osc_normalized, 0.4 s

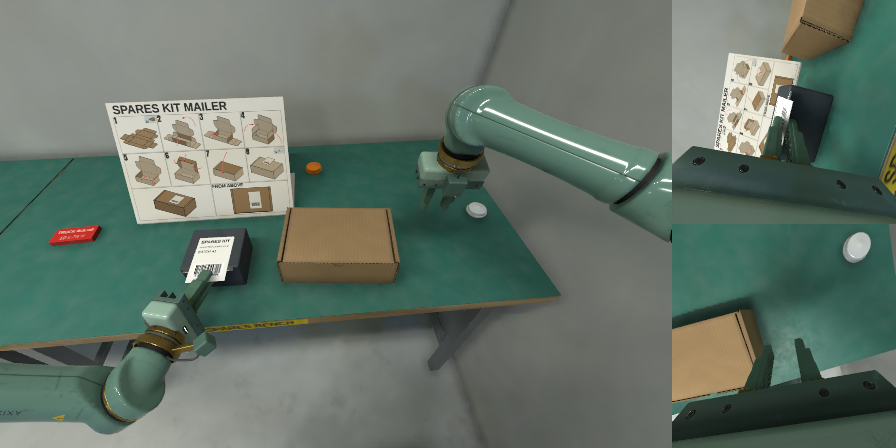R 577 -203 961, 17 0 -99, -3 -100 0, 30. L 448 257 876, 98 -17 -14, -14 -2 -99, 7. Base. Head 0 47. Camera 155 0 1351, 68 0 -73, 0 -100 0

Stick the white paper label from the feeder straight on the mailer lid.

[0.000, 0.000, 0.000, 0.000, 0.000, 0.000, 0.45, 0.000, 0.001, -0.006, 0.000, 0.000, 0.000, 0.92, 0.000, 0.000, 0.000, 0.000, 0.000]
